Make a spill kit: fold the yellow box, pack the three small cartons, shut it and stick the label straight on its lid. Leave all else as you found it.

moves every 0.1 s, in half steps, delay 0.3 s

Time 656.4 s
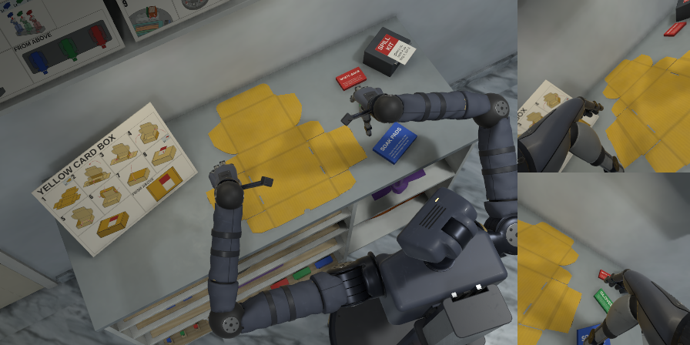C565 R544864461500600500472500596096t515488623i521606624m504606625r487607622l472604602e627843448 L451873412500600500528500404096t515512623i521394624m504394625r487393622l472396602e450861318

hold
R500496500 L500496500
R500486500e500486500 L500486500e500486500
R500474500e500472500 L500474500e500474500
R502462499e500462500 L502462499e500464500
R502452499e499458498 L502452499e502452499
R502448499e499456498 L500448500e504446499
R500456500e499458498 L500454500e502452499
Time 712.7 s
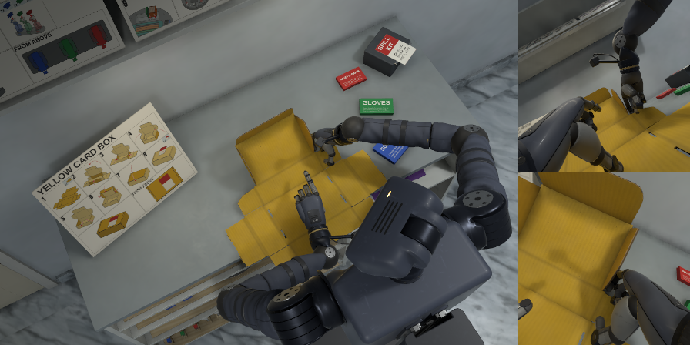C565 R515911452486593465449523583030t516515607i516578608m506544575r490540566l479539560e610845426 L506905421486558580521581445068t515508624i515394623m506456575r490460566l479461559e453868330

Lt501523489
Lt501522490
hold
Lt501521491
Lt501520491
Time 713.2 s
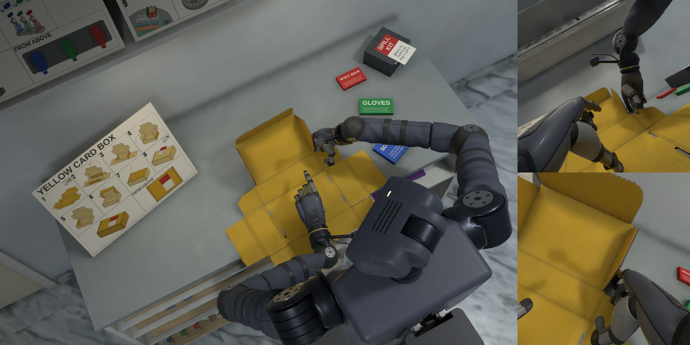C565 R515911452486593465449524583030t516515607i516578608m506544575r490540566l479539560e610845426 L506905422486558580521581445068t515508624i515394623m506456575r490460566l479461559e453868330

Lt501520491
Lt501519492
hold
Lt501518492
Lt502518493
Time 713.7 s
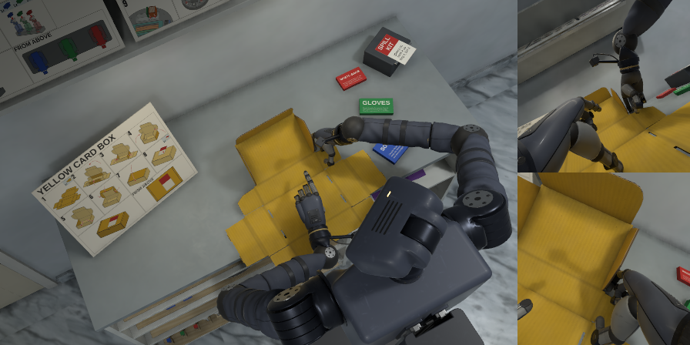C565 R515911452486593465449523583030t516515607i516578608m506544575r490540566l479539560e610845426 L506905421486558580521581445067t515507624i515394623m506456575r490460566l479461559e453868330

Lt502517493
Lt501516493
hold
Lt501516494
Lt501516494
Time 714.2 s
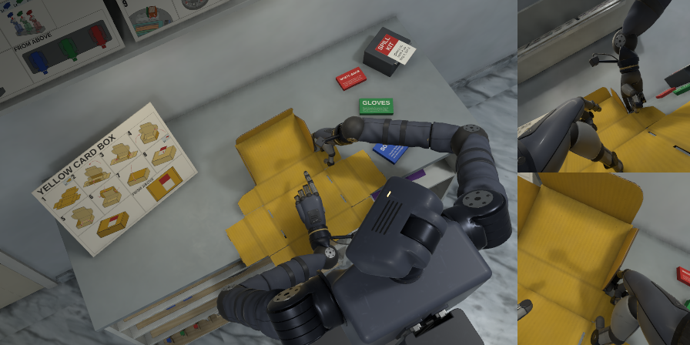C565 R515911452486593465449523583030t516515607i516578608m506544575r490540566l479539560e610845426 L506905421486558580521581445066t516506625i515394623m506456575r490460566l479461559e453868330

Lt502515494
hold
Lt502515494
R499504503501500502500
R499512498504504505500 Lt502514494
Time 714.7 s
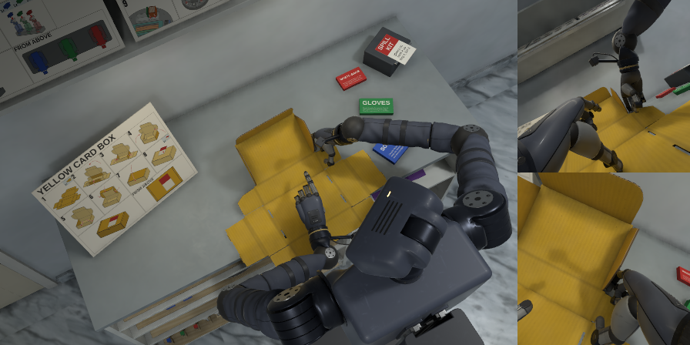C565 R515911452486593465449523583030t516515607i516578608m506544575r490540566l479539560e610845426 L506905421486558580521581445065t516505625i515394623m506456575r490460566l479461559e454868330

R502518493507506508500
R506514489 Lt502514495
R508506488 Lt502514495
R506504489 Lt502513495
R508504486501500502500 Lt502512495
